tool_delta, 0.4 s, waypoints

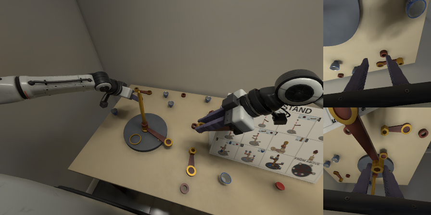R 147 356 252, -49 84 23, -43 0 -90, 30. L -169 455 520, 24 80 55, -92 0 39, 47. Base. Head 14 46. Camera 561, 0 72 70, 100 0 0

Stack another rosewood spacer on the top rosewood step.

R356496511490499484470 L443527593490507486500 B500500500
